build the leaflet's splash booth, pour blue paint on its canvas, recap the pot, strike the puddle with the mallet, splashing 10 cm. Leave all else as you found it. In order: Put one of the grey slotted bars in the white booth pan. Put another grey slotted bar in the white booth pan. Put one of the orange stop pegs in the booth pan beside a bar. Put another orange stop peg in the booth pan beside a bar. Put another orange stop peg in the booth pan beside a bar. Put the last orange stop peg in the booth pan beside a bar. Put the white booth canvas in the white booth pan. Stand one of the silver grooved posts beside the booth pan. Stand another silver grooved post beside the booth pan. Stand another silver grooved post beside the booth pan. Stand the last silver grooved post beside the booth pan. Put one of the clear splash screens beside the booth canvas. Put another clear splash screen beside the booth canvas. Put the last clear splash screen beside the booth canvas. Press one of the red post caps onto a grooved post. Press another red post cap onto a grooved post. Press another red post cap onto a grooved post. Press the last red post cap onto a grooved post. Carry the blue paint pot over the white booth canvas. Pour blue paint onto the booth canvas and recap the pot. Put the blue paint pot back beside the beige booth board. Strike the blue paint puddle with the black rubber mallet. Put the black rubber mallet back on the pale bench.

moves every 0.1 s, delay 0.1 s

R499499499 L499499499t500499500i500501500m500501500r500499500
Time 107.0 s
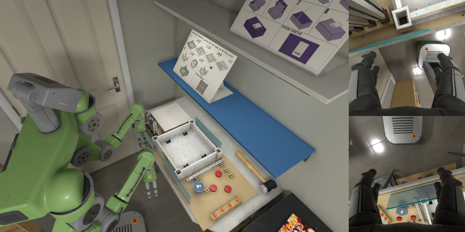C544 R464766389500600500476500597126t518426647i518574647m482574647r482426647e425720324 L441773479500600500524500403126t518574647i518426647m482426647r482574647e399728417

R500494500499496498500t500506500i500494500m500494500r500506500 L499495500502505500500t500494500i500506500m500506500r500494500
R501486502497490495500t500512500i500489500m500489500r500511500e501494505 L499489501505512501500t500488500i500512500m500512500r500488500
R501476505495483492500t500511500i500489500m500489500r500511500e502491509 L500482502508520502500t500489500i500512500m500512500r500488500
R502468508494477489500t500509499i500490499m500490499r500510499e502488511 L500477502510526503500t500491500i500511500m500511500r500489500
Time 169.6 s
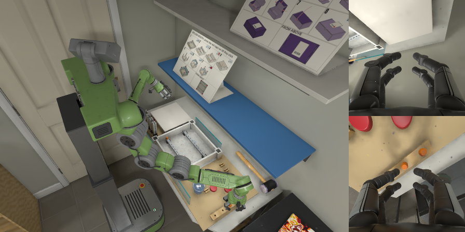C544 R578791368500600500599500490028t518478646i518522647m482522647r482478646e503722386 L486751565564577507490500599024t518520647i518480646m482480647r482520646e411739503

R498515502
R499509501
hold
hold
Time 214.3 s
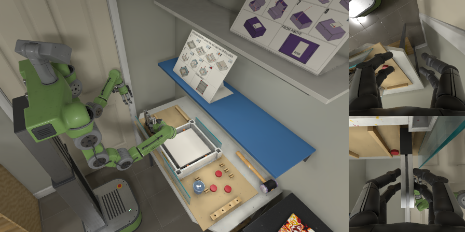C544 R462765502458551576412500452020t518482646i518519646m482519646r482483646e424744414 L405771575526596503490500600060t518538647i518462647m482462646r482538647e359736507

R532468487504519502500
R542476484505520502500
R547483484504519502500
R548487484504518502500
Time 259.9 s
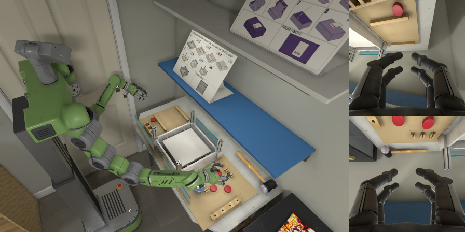C544 R563751397574550544449500586037t518473646i518527646m482527646r482473647e443736387 L439749563571568519468507595017t518517646i518483647m482483647r482517647e356740493

L470502541502468503500
L470503538502470504500
L475504530502475503500
L481503521502482502500
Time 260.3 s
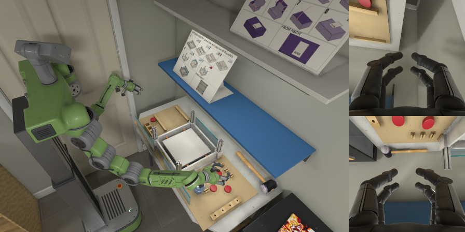C544 R563751397574550544449500586037t518473646i518527646m482527646r482473647e443736387 L427750580553570548431502572017t518517646i518483647m482483647r482517647e355740493

L489502512501490501500
hold
hold
hold
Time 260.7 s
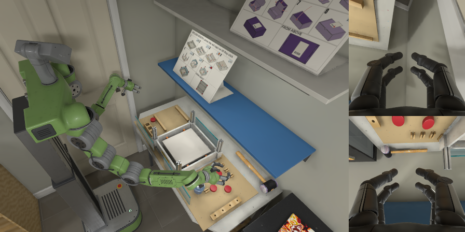C544 R563751397574550544449500586037t518473646i518527646m482527646r482473647e443736387 L423751585546570555423501563017t518517646i518483647m482483647r482517647e356740493

hold
hold
L499500500
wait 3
B503495500
B507487500
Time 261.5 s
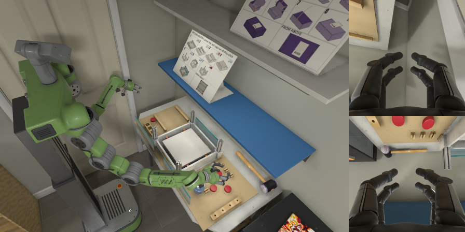C544 R563751397574550544449500586037t518473646i518527646m482527646r482473647e443736387 L423751585545570555423500563017t518517646i518483647m482483647r482517647e356740493

B513477501
B518468501
L504499496 B523460500
B526454500
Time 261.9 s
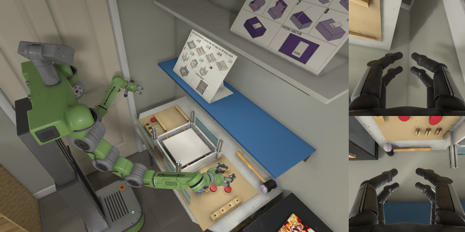C544 R571750393575550544449500586037t518473646i518527646m482527646r482473647e452736382 L430751581546570555423501563017t518517646i518483647m482483647r482517647e364740488

L501499498500499501500 B529448501
B532444501
B534442501
B534441501
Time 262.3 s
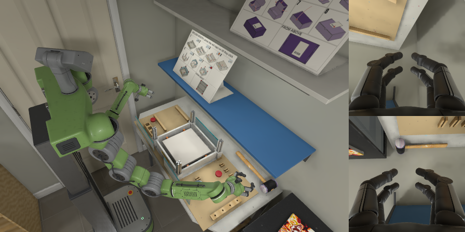C544 R593751380574550544449500586037t518473646i518527646m482527646r482473647e474736370 L453751568544571555422500563017t518517646i518483647m482483647r482517647e386740476

L499500500 B533441501
B531444501
B529448501
B527453500
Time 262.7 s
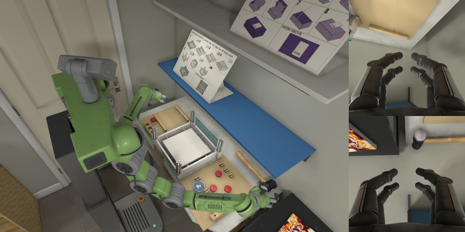C544 R619752366574550545449500586037t518473646i518527646m482527646r482473647e499736356 L478751553544571555422500562017t518517646i518483647m482483647r482517647e411740461

B523460500
B518468500
B513477501
B508487501
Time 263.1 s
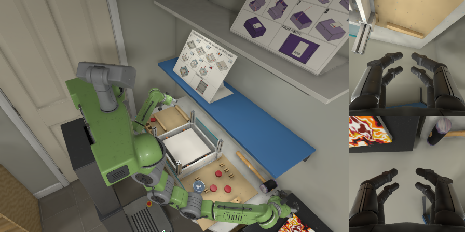C544 R637752356574550545449500586037t518473646i518527646m482527646r482473647e516736346 L495751543544571555422500562017t518517646i518483647m482483647r482517647e428740451

hold
hold
hold
hold
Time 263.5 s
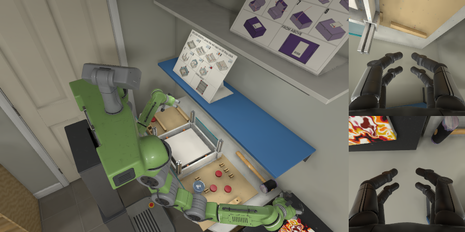C544 R640751355574550545448500586037t518473646i518527646m482527646r482473647e519736345 L498751542544571555422500562017t518517646i518483647m482483647r482517647e431740449

hold
hold
R500503500e500503500 L500503499e500503500
R498508500e500510500 L498510500e500510500
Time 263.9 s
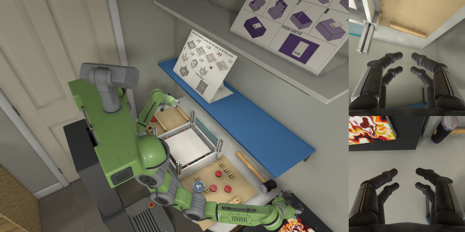C544 R640751355574550545448500586037t518473646i518527646m482527646r482473647e520736345 L498751542544571555422500562017t518517646i518483647m482483647r482517647e432740450

R497516501e500518500 L497518501e500518500
R498523501e500522500 L497524501e500522500
R499525500e500523500 L499526500e500523499
R499524500e500522500 L500524500e500523500
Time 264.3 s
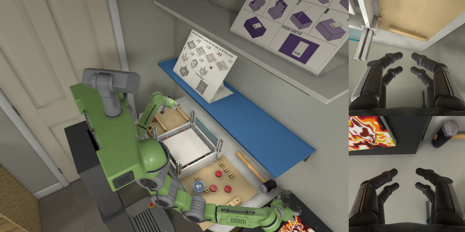C544 R640758355574550545448500586037t518473646i518527646m482527646r482473647e520743345 L498758542544571555422500562017t518517646i518483647m482483647r482517647e431747449

R499521500e500521500 L500522500e500522500
R499516500e501520500 L498517500e501520501
R499508500e502515500 L498509500e502515502
hold
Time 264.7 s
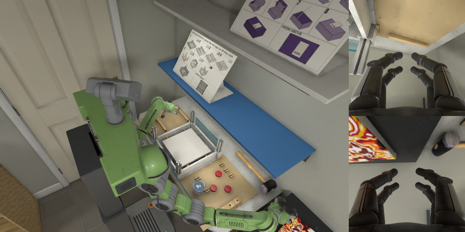C544 R640768355574550545448500586037t518473646i518527646m482527646r482473647e520752345 L498768542544571555422500562017t518517646i518483647m482483647r482517647e431756449

L499499500
hold
hold
L500505493494497500500
